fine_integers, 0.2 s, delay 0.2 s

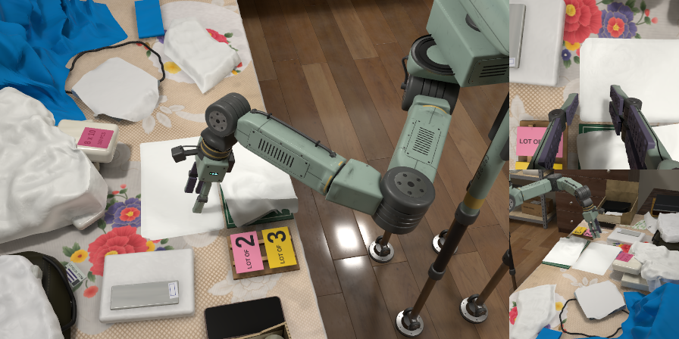R 773 103 91, 33 6 -94, 2 -100 -5, 46. Camera 753 829 1053, -10 -63 -77, -99 15 0
77289,10345,9112,-30413,-223,-5211,4644

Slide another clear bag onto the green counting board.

76230,10125,6616,-30971,-237,-3002,4644
